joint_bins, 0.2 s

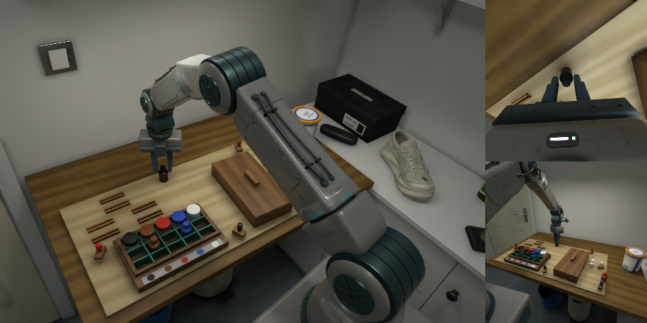R joints -1 59 -5 72 6 50 31, 695 -20 62, 0 0 -100, -59 -81 0, 29. Torso joints 565. Base. Camera -8 389 787, 52 -55 -65, -67 -74 9

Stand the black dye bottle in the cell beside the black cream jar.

128 127 128 129 128 128 128 28 128 128 128 128
